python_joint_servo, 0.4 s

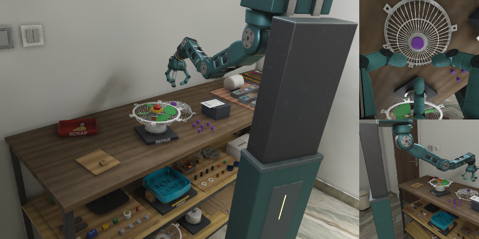R joints 1 52 54 17 -69 154, 696 23 980, 0 0 -100, -91 -41 0, 45, tips 0 -31 136, 26 15 136, -27 16 136. Torso joints 724. Base. Camera -718 627 1530, 82 -37 -44, -38 -92 7
arm.servo_j([0.011, 0.903, 0.941, 0.293, -1.205, 2.693])
arm.gripper.move(0.045)
arm.move_thumb(0.000, -0.031, 0.136)
arm.move_index(0.026, 0.015, 0.136)
arm.move_middle(-0.027, 0.016, 0.136)
torso.move(0.724)
base.move(0.000, 0.000, 0.000)

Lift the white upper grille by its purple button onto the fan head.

arm.servo_j([0.010, 0.906, 0.952, 0.291, -1.219, 2.698])
arm.move_index(0.027, 0.015, 0.136)
torso.move(0.682)
